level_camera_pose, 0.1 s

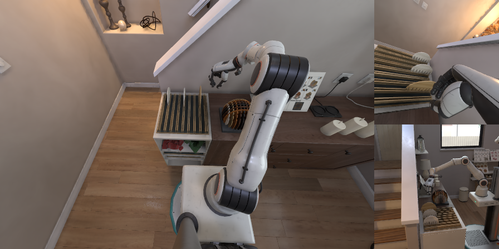R 203 587 710, -3 100 3, -83 -4 56, 12, tips 21 50 176, 33 83 178, 9 83 178, -14 57 93, -31 56 84. Base. Camera 811, 0 84 54, 100 0 0
R551647427497600503417496556012t500500500i500500500m500500500r500500500l500500500 B500500500

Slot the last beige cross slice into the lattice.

R544648430496600502409495542012
